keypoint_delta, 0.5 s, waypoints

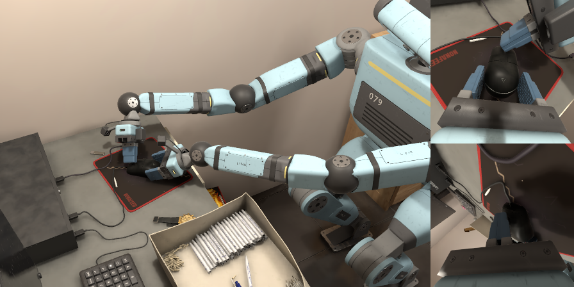R -251 963 988, 3 69 -72, 31 68 66, 0. L -174 979 972, -87 48 16, 18 0 98, 64. Camera 1009, 1 67 74, 100 -2 0

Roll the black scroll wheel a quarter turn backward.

R505501498500500500500499500 L500500500498500490502500510
